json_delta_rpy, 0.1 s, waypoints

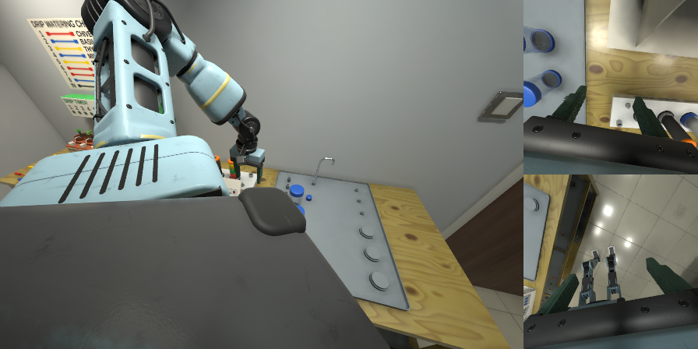R 325 -168 348, 0 0 -100, 0 -100 0, 110. L 273 556 186, -1 1 -100, -70 71 1, 76. Base. Head 66 39. Camera 114 78 609, 32 71 -63, 91 -41 0

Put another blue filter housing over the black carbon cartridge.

{"right": {"position": {"x": -0.1, "y": 0.0, "z": 0.0}, "rotation": {"roll": 0.1, "pitch": 0.2, "yaw": 0.0}}, "left": {"position": {"x": 30.1, "y": -19.6, "z": -1.7}, "rotation": {"roll": 0.1, "pitch": 0.1, "yaw": 17.4}}, "base": {"forward": -0.1, "left": 0.0, "turn_left": 0.0}, "head": {"pan": -0.4, "tilt": 0.0}}
